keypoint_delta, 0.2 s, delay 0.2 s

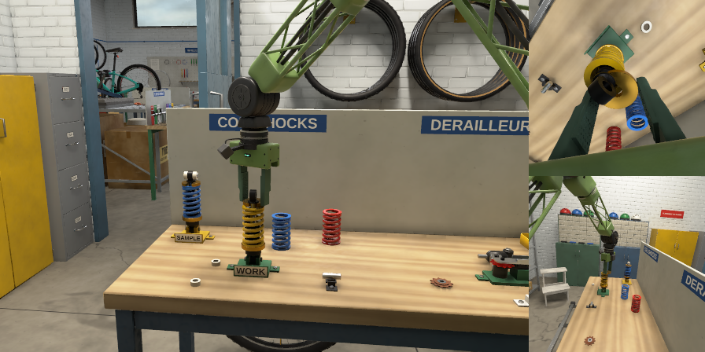R -23 268 957, 0 100 0, -81 0 59, 50. Base. Camera 429, 0 21 98, 100 0 0

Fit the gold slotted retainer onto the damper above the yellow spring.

R499500481492500506507500495 B500500500
